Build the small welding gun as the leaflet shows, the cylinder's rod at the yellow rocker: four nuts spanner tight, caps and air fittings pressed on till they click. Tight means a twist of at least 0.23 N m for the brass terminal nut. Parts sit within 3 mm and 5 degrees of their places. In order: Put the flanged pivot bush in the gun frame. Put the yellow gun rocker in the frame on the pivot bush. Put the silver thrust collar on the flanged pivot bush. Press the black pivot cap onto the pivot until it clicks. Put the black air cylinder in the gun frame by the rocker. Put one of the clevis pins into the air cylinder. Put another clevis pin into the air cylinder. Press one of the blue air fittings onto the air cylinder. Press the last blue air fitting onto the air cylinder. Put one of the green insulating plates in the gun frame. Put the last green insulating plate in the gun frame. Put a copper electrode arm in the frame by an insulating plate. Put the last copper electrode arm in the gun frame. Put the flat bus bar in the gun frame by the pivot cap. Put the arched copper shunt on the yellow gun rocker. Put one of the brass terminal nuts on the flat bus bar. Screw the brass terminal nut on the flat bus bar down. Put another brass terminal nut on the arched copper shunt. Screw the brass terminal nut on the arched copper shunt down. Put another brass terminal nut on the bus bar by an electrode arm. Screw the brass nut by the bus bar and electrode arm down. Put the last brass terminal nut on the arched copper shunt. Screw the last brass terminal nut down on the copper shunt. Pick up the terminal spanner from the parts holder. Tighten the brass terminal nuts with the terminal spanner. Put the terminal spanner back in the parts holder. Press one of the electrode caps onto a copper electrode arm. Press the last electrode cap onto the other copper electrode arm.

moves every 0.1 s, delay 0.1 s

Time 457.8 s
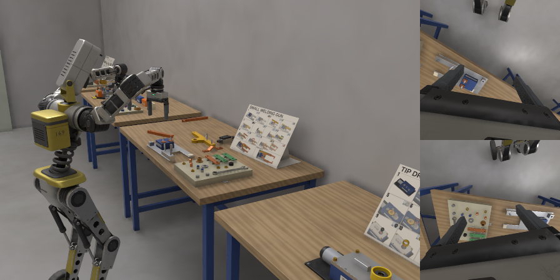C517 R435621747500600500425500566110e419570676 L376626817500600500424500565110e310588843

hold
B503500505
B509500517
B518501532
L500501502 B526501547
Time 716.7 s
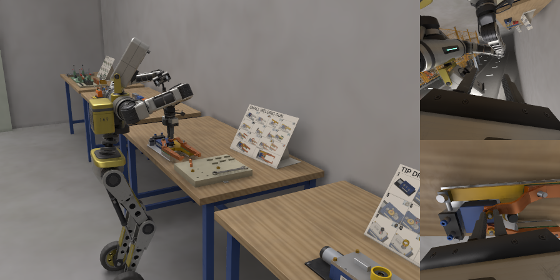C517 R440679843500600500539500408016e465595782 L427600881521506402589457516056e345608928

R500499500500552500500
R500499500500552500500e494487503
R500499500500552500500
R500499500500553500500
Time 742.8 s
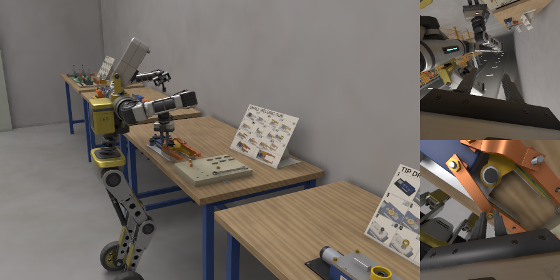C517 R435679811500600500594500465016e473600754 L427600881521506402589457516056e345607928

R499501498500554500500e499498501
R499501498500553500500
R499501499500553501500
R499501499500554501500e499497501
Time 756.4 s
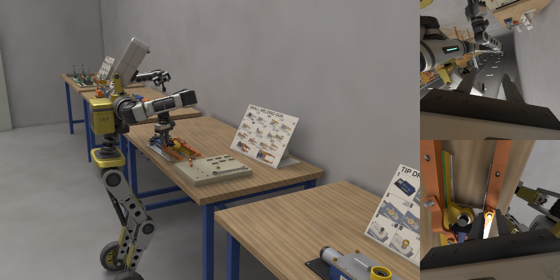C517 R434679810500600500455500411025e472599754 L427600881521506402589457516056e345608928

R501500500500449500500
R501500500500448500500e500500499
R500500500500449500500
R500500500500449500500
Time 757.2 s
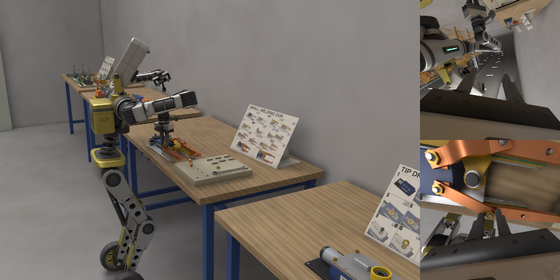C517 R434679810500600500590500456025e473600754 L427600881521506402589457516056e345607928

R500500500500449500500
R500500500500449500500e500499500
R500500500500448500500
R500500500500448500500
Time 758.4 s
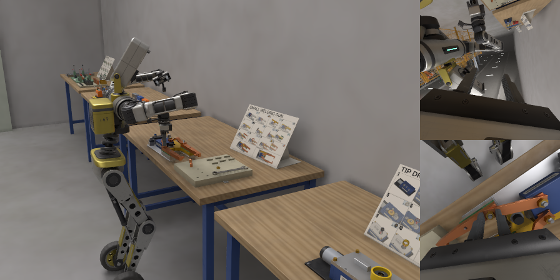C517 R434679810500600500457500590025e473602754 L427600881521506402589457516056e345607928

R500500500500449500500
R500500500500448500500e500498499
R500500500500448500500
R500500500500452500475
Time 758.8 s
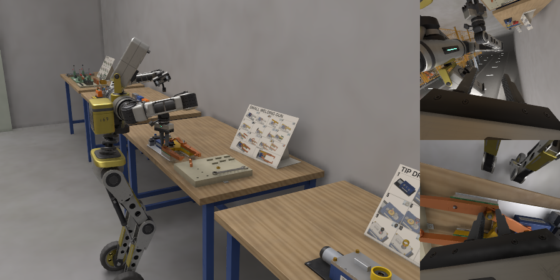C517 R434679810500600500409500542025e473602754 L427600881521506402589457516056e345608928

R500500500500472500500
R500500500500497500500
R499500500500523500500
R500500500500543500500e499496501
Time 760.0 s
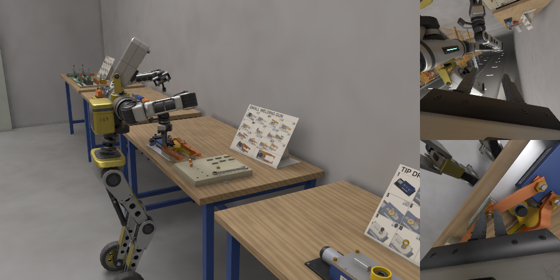C517 R434679811500600500535500594016e473602754 L427600881521506402589457516056e345607928

R500500500500552500500
R500500499500553500500
R500499499500553500500e499497500
R500499499500552500500
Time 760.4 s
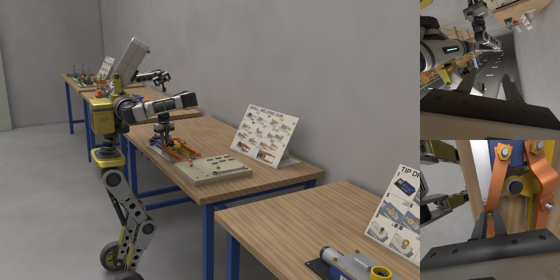C517 R435679811500600500592500539016e473601754 L427600881521506402589457516056e345607928

R499499499500552500500
R499499499500552500500e499497501
R499499499500552500500
R499499499500552500500
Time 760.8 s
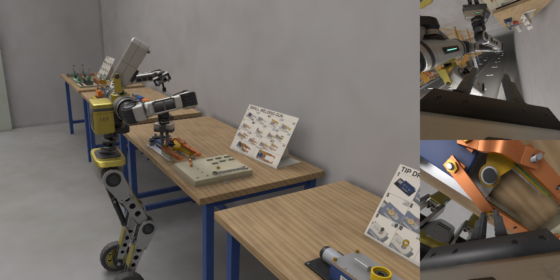C517 R435679811500600500592500462016e473600754 L427600881521506402589457516056e345607928

R499499499500552501500e499497500
R499499499500552501500
R499499499500552500500
R499499499500552500500
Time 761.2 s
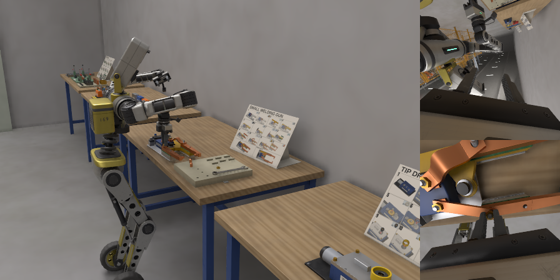C517 R435679811500600500527500404016e473600754 L427600881521506402589457516056e345607928

R499499500500552500500e499497501
R499499500500552500500
R499499500500552500500
R499499500500549500500e499496502
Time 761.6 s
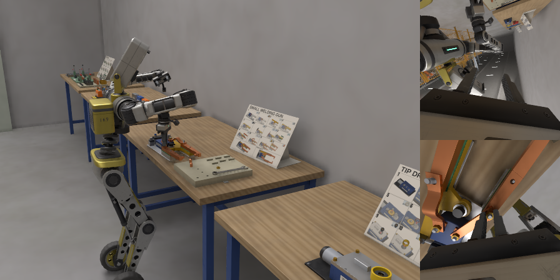C517 R435679810500600500459500409016e472599754 L427600881521506402589458516056e345608928

R499499500500530500500
R499499500500510500500
hold
hold
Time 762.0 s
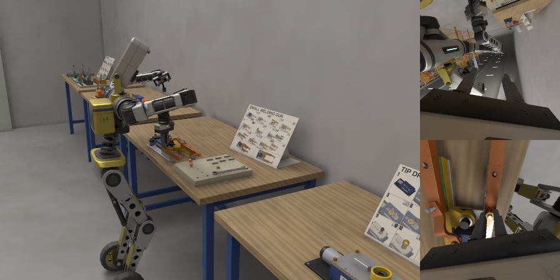C517 R435679810500600500436500423016e472598755 L427600881521506402589457516056e345608928

R499499500500495500510
R499500500501487500509
R499500500500471500500
R500500500500456500500
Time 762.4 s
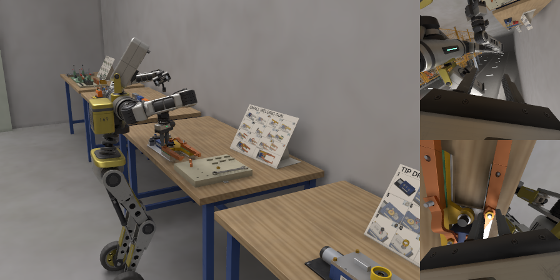C517 R434679810501600500455500411025e472599755 L427600881521506402589457516056e345608928

R500500500500449500500
R500500500500448500500e500500500
R500500500500448500500
R500500500500449500500
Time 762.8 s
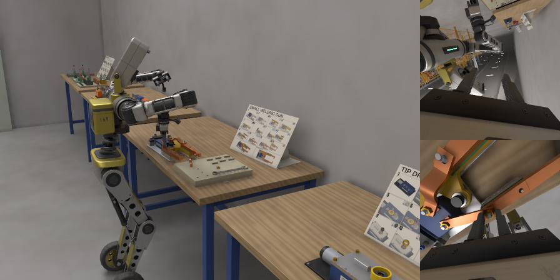C517 R434679810500600500532500405025e473600754 L427600881521506402589457516056e345607928

R500500500500449500500
R500500500500448500500e499498501
R500500500500448500500
R500500500500448500500
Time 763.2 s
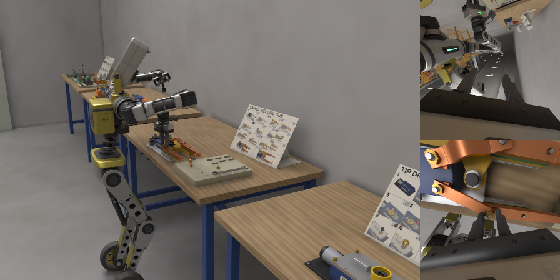C517 R434679810500600500590500456025e473600754 L427600881521506402589457516056e345608928

R500500500500449500500
R500500500500449500500
R500500500500448500500e500500500
R501500500500448500500
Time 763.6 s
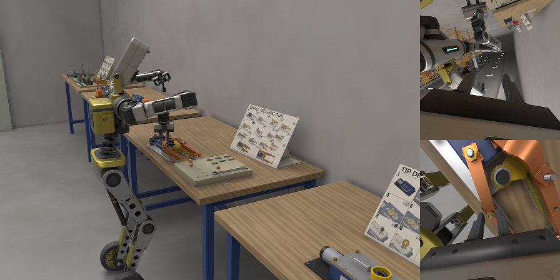C517 R434679810500600500594500533025e473601754 L427600881521506402589457516056e345607928

R500500500500448500500
R500500500500449500500
R500500500500449500500e500499500
R500500500500448500500
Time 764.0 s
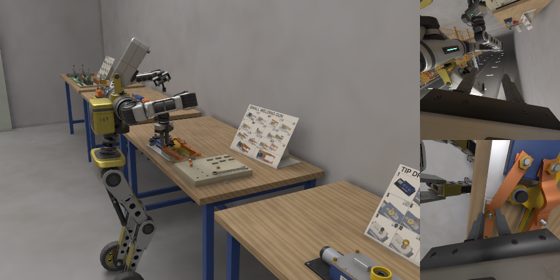C517 R434679810500600500543500590025e473601754 L427600881521506402589457516056e345607928

R500500500500448500500
R500500500500449500500
R500500500500449500500e500499500
R500500500500448500500
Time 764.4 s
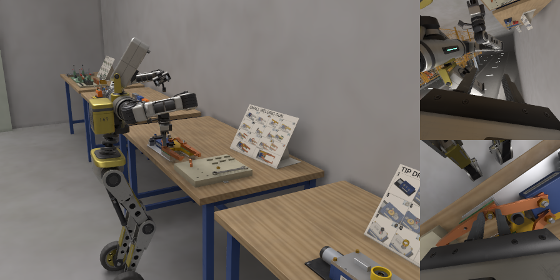C517 R434679810500600500466500594025e473602754 L427600881521506402589457516056e345607928

R500500500500448500500
R500500500500448500500e500500500
R500500500500448500500
R500500500500453500475
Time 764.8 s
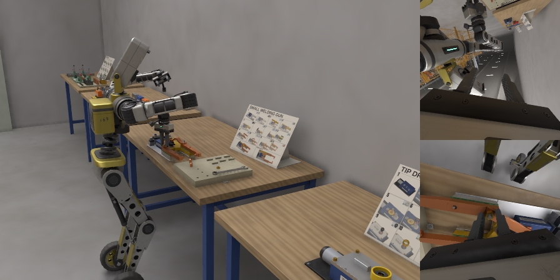C517 R434679810500600500409500542025e473602754 L427600881521506402589457516056e345607928

R500500500500473500500
R500500501500497500500
R499500500500522500500e499497502
R500500500500542500500
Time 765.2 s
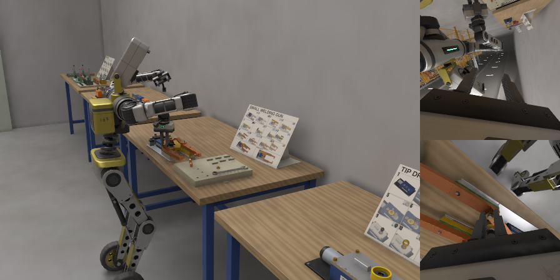C517 R435679810500600500406500533016e473602754 L427600881521506402589457516056e345607928

R500500500500550500500
R500500500500551500500
R500500500500551500500e499497501
R500500500500551500500
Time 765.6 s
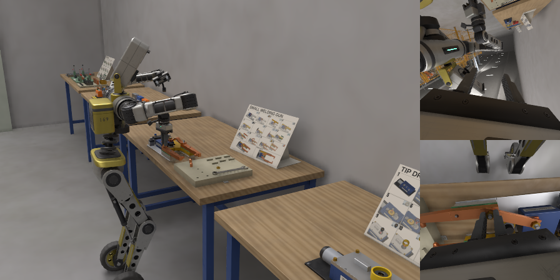C517 R434679810500600500456500590016e473602754 L427600881521506402589457516056e345608928

R500500500500551500500
R500500500500551500500
R500500500500551500500e500498500
R500500500500551500500
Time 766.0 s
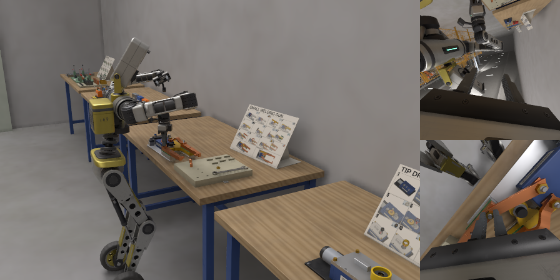C517 R434679811500600500532500595016e473602754 L427600881521506402589457516056e345608928

R500500500500551500500
R500500499500551500500e499497500
R500499499500551500500
R500499499500551500500
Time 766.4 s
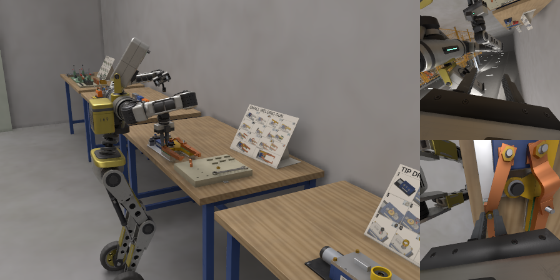C517 R435680811500600500589500545016e473601754 L427600881521506402589457516056e345608928

R500499499500551500500
R499499499500551500500e499497501
R499499499500551500500
R499499499500551500500
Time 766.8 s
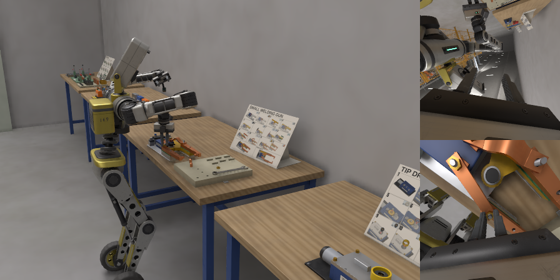C517 R435680811500600500595500469016e473601754 L427600881521506402589457516056e345608928

R499499499500551500500e500497500
R499499499500548500500
R499499499500530500500
hold
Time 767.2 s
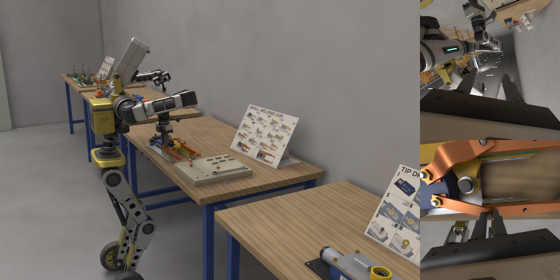C517 R435680811500600500557500418016e473600754 L427600881521506402589457516056e345607928

hold
hold
R499499499500517500508
R499499499500535500500e499498501
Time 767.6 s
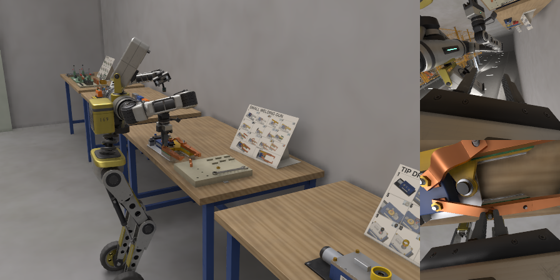C517 R435680811500600500547500412016e473600754 L427600881521506402589457516056e345607928

R499499500500541501500
R499499500500538501500
R500499500500524500508
hold
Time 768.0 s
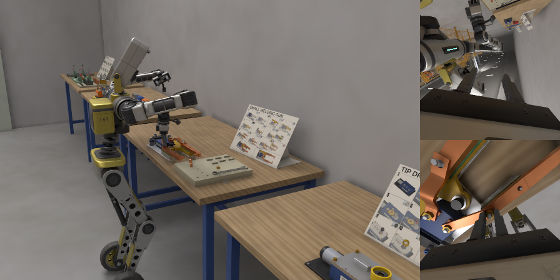C517 R434680810500600500498500400019e473600754 L427600881521506402589457516056e345607928

R500499500500502500508
hold
hold
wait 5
R500498500500500500510
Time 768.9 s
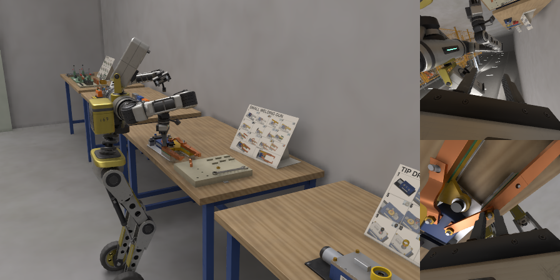C517 R435680811500600500496500400019e473600754 L427600881521506402589457516056e345607928

R500498500500500500507
hold
hold
R500493499500499500500
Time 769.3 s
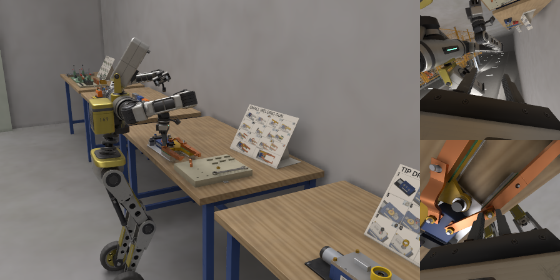C517 R435679811500600500496500400026e473600754 L427600881521506402589457516056e345607928

R502478498500497500500e496486491
R508476493500490500500e495485482
R517489486500479500500
R523500480500472500500
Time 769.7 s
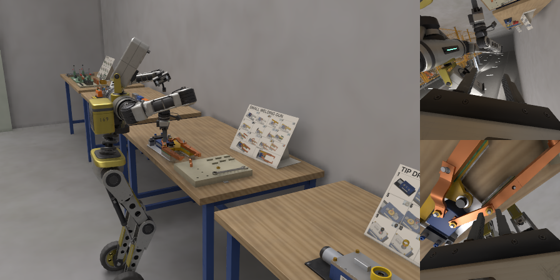C517 R437671808500600500508500400026e471596746 L427600881521506402589457516056e345607928

R525503479500470500500
R525503479500469500500
R525503479500469499500
R525503479500469499505
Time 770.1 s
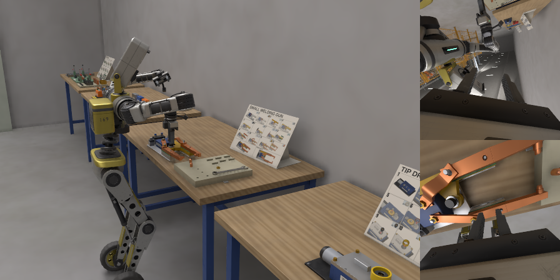C517 R448673799499600501552501415026e469601730 L427600881521506402589457516056e345607928

R525503479499469500500
R525503479499469500500e490506475
R525503479500469499500e488503476
R525503479500469499500
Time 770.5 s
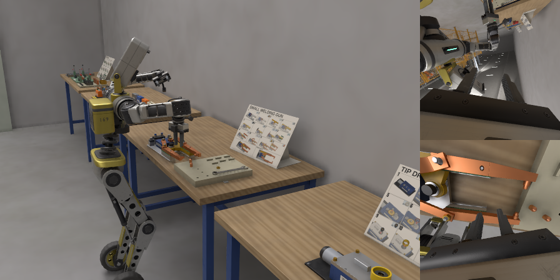C517 R459674790499600500585500448031e464604718 L427600881521506402589457516056e345608928

R525503479500469500500
R525503479500469500500
R525503480500469500500
R524503479499469500500
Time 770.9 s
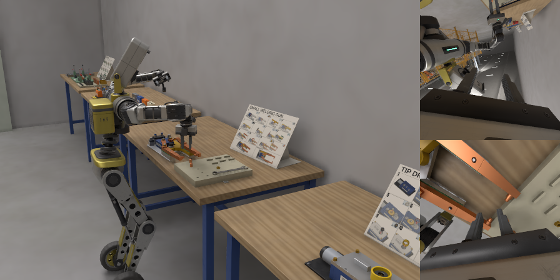C517 R471675780500600501600500492031e460607709 L427600881521506402589457516056e345608928

R524503479499469499500
R525503479500469499500
R525504479500470500500
R524504479500470500500e494502493
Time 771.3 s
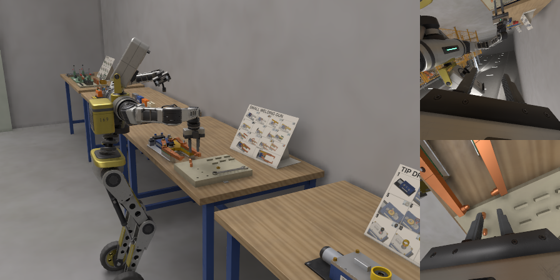C517 R482677771500600500592500538031e456610704 L427600881521506402589457516056e345608928

R524504478500469500500e495500495
R525503479500469500500
R524504479500469500500
R524504479500469499500
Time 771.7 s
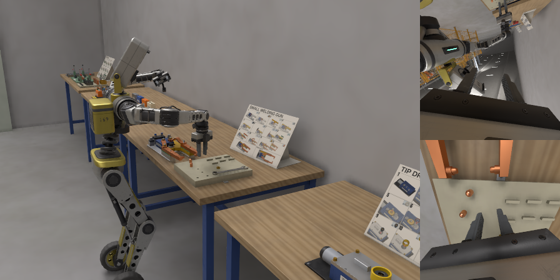C517 R493679761499600500565500576031e454611702 L427600881521506402589457516056e345608928

R524504478500469499500
R525503478499469500500
R525503479499469500500
R523503481500470499500
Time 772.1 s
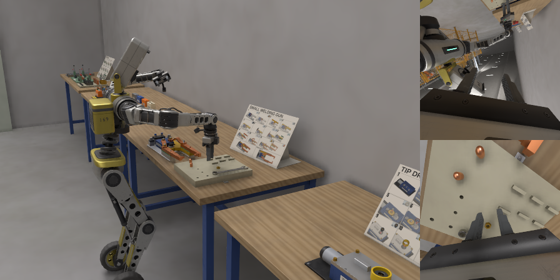C517 R503680752499600500524501597031e454612702 L427600881521506402589457516056e345608928

R521503481500472499500
R516503485500480500500
R508501494500491500500
hold
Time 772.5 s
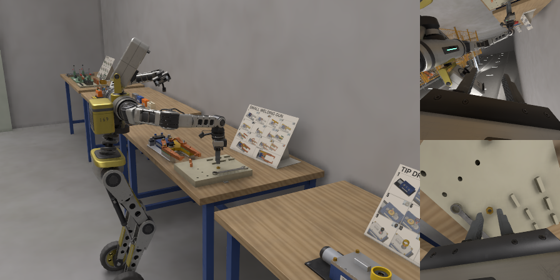C517 R511682745500600500489500599031e455613702 L427600881521506402589457516056e345608928

hold
hold
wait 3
R500501500
hold
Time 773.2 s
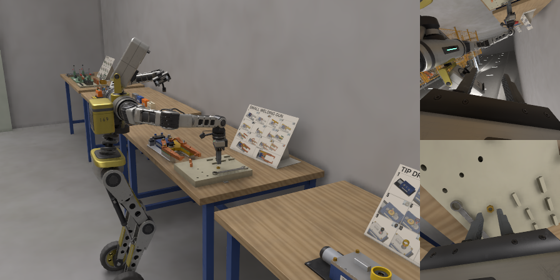C517 R512681745500600500488500599031e455613702 L427600881521506402589457516056e345608928

hold
hold
R499508501e502499502
R499515501500502500500e503500503
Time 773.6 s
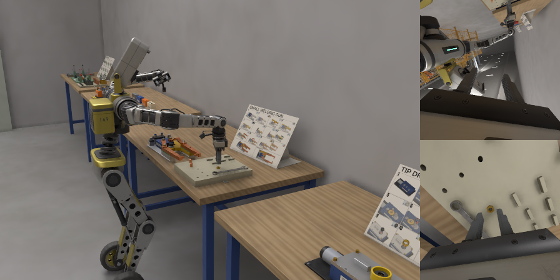C517 R511683745500600500489500599031e455613703 L427600881521506402589457516056e345607928

R500517500
R500516500
R500509500
R500503500
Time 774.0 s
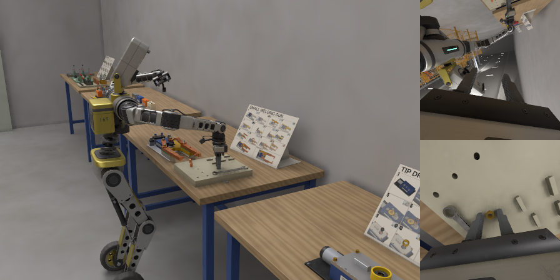C517 R511689745500600500490500600031e456614703 L427600881521506402589457516056e345607928

hold
R500500500500500500469
hold
hold
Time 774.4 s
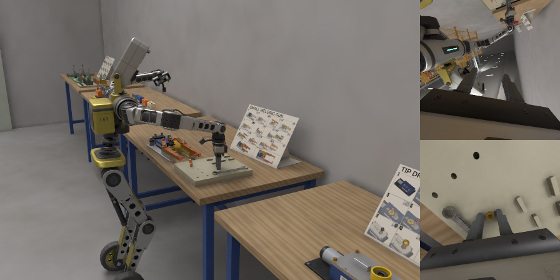C517 R511689745500600500490500600016e456614703 L427600881521506402589457516056e345607928

hold
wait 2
R496490507500497500500
R491481515500493500500
R485482524500488500500
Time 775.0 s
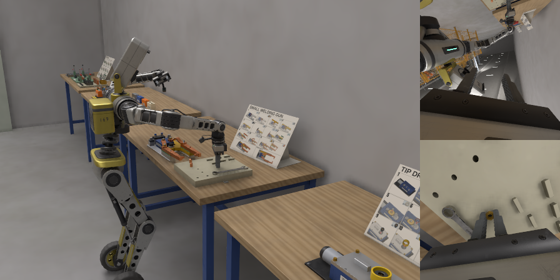C517 R509684749500600500483500599016e456613703 L427600881521506402589457516056e345607928

R480489532500485500500
R478492536500483501500
R478492537500483501500
R478492537500483500500e510491514
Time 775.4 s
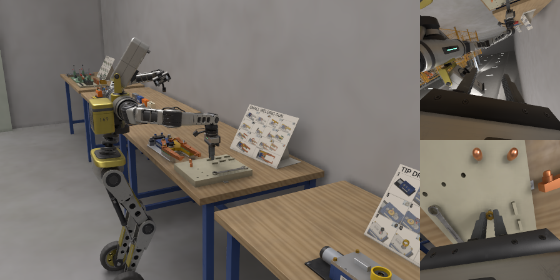C517 R500681763500600500461500592016e458612707 L427600881521506402589457516056e345607928

R477492536500483500500
R477492536500483500500
R478493536500483501500
R478495536500482501500
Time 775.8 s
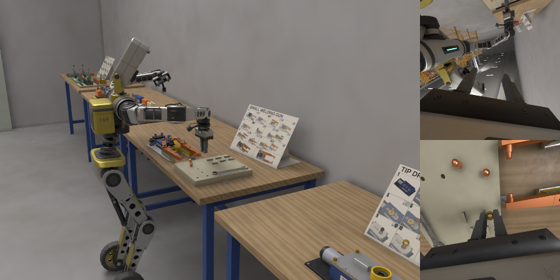C517 R490677779500600499438501579016e463608714 L427600881521506402589457516056e345608928

R478496537501482500500
R478495537501483500500e512492526
R478495536500483500500
R478495536500483500500
